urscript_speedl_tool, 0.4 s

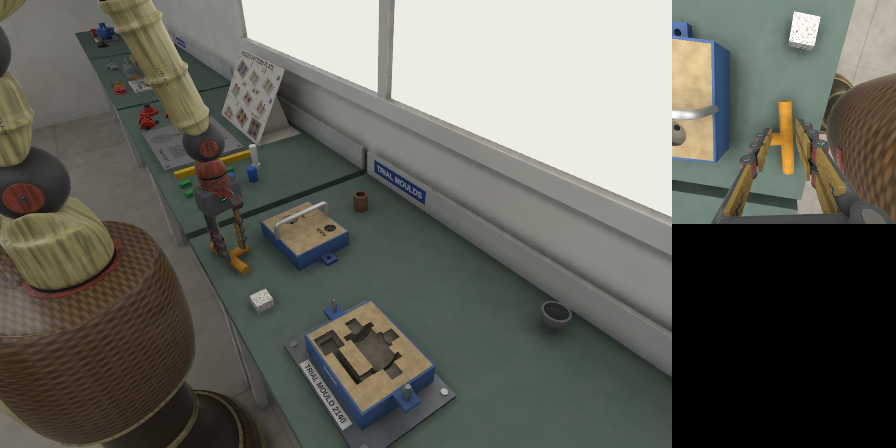R -282 615 748, 1 100 0, -70 1 -72, 39. Camera 1524, -3 60 80, 100 5 0

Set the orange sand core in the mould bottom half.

speedl(in_tool([-0.002, 0.006, 0.060, -0.01, 0.00, -0.02]), a=5)
rq_move(219)
